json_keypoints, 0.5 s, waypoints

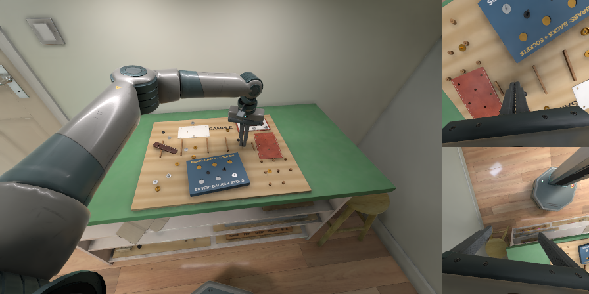R 347 -493 318, 0 0 -100, 0 100 0, 128. L 693 42 28, 0 0 -100, 0 100 0, 3. Base. Head 12 44. Camera 135 15 544, 70 16 -70, 22 -98 0
{"right": {"points": [347.5, -493.1, 438.4, 347.2, -566.9, 318.3, 347.2, -418.9, 318.6]}, "left": {"points": [693.2, 42.7, 147.9, 693.2, 53.9, 27.9, 693.2, 30.7, 28.0]}, "base": [0.0, 0.0, 0.000], "head": [0.217, 0.773]}

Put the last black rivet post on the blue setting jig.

{"right": {"points": [347.3, -493.1, 438.4, 347.2, -567.0, 318.3, 347.2, -419.0, 318.5]}, "left": {"points": [656.7, 62.0, 192.2, 656.9, 71.6, 72.1, 656.9, 51.4, 72.2]}, "base": [-0.1, 0.1, 0.000]}
